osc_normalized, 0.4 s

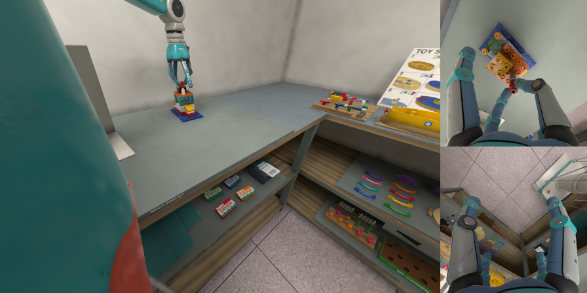R 455 -360 299, 0 0 -100, 1 100 0, 126, tips 0 -73 123, 72 0 123, 0 72 123, -72 0 123. L 404 658 155, 2 -1 -100, 100 -8 2, 11, tips 0 11 123, 79 0 120, 0 -13 124, -79 0 120. Base. Head 52 34. Camera 131 69 275, 51 65 -57, 78 -62 0

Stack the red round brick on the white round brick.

[0.000, 0.000, 0.000, 0.000, 0.000, 0.000, -1.00, 0.000, 0.000, 0.000, 0.000, 0.000, 0.000, 0.000, 0.000, 0.000, 0.000, 0.000, 0.000, -0.008, -0.003, -0.031, 0.043, 0.055, 0.000, 1.00, 0.000, 0.000, 0.000, 0.000, 0.000, 0.000, 0.000, 0.000, 0.000, 0.000, 0.000, 0.000, 0.000, 0.000, 0.000, 0.000, 0.000]
